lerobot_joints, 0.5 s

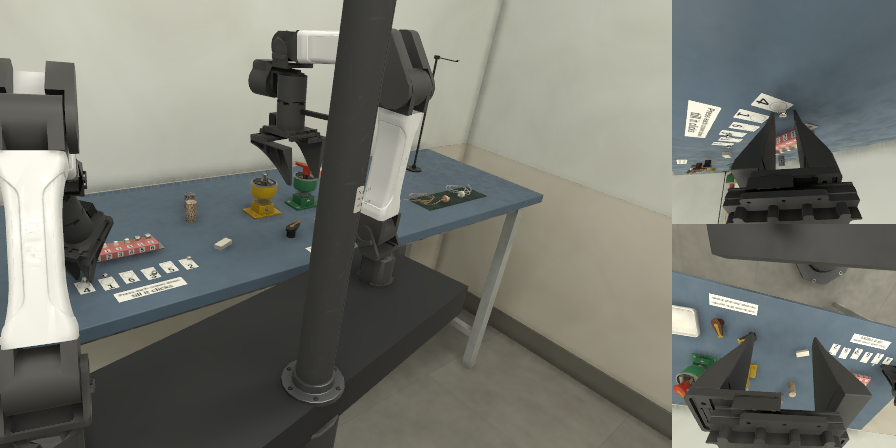R joints 2 -2 100 85 90 4, 263 -290 206, -6 0 -100, 4 100 -1, 75. L joints 26 32 104 16 75 -28, 456 75 14, 29 -44 -85, 85 53 2, 24. Camera -364 441 554, 53 -74 -42, -77 -63 13
{"right_j1.pos": 2.1, "right_j2.pos": -2.0, "right_j3.pos": 100.4, "right_j4.pos": 85.2, "right_j5.pos": 90.1, "right_j6.pos": 4.2, "right_grip.pos": 100, "left_j1.pos": 26.5, "left_j2.pos": 32.5, "left_j3.pos": 103.7, "left_j4.pos": 15.9, "left_j5.pos": 74.8, "left_j6.pos": -28.3, "left_grip.pos": 32}

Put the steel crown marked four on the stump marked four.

{"right_j1.pos": 2.1, "right_j2.pos": -2.0, "right_j3.pos": 100.4, "right_j4.pos": 85.2, "right_j5.pos": 90.1, "right_j6.pos": 4.2, "right_grip.pos": 100, "left_j1.pos": 26.5, "left_j2.pos": 32.5, "left_j3.pos": 103.7, "left_j4.pos": 16.1, "left_j5.pos": 74.4, "left_j6.pos": -28.0, "left_grip.pos": 10}
